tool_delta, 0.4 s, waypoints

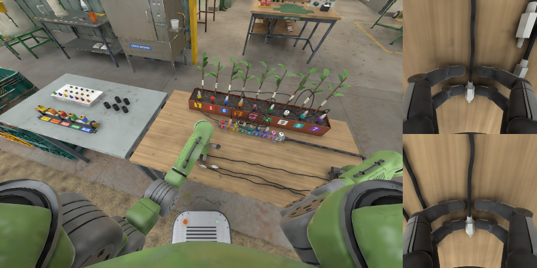R 701 724 199, 1 100 0, 22 0 97, 13, tips 18 -15 130, 18 15 130, -18 15 130, -18 -15 130. L 10 724 359, 0 100 1, -23 1 -97, 14, tips 18 15 130, 18 -14 130, -18 -15 130, -18 16 130. Base. Head 0 55. Camera 1521, 0 82 58, 100 0 0

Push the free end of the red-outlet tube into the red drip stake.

R502499506500501499491t500504501i500494500m500500501r500499501 L500502506499500500489t500496500i500507500m500500500r500500500 B500500500
